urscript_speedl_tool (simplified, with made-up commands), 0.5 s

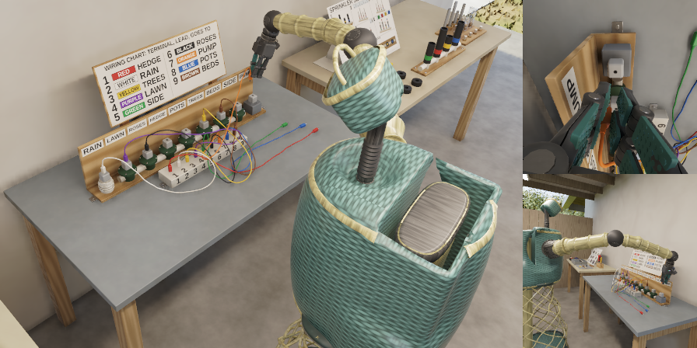R 32 1153 2001, -28 95 -14, 47 0 -88, 12. Base. Camera 1355, 3 65 76, 100 -5 0

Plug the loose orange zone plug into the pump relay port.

speedl(in_tool([0.048, -0.015, 0.064, -0.03, 0.00, -0.11]), a=5)
rq_move(255)
set_base([0.000, 0.000, 0.000])
